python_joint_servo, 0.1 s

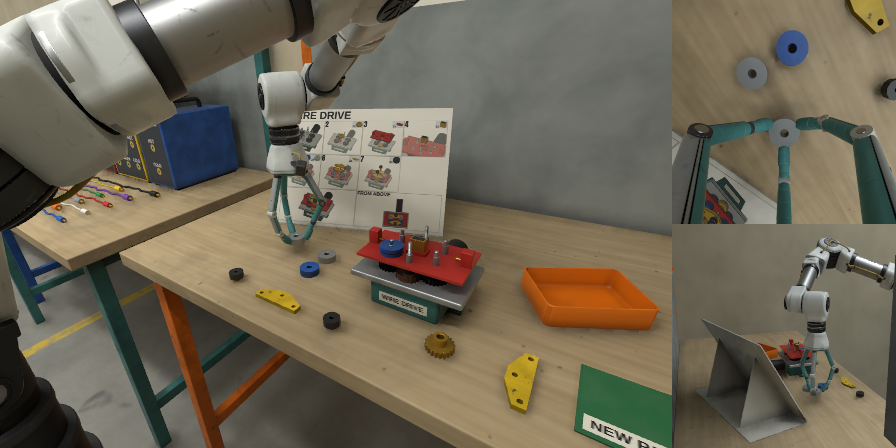R joints -55 145 50 102 -71 65 116, 516 -123 857, 0 -1 -100, -48 88 -1, 33, tips 0 -22 199, 19 12 199, -20 12 199. Torso joints 268. Base. Camera -4 -593 1205, 74 52 -42, 55 -83 -5
arm.servo_j([-0.963, 2.529, 0.868, 1.784, -1.233, 1.129, 2.025])
arm.gripper.move(0.033)
arm.move_thumb(0.000, -0.022, 0.199)
arm.move_index(0.019, 0.012, 0.199)
arm.move_middle(-0.020, 0.012, 0.199)
torso.move(0.268)
base.move(0.000, 0.000, 0.000)

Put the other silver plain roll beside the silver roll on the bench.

arm.servo_j([-0.972, 2.533, 0.863, 1.784, -1.240, 1.117, 2.029])
arm.gripper.move(0.018)
arm.move_thumb(0.000, -0.013, 0.196)
arm.move_index(0.005, 0.003, 0.195)
arm.move_middle(-0.007, 0.004, 0.194)
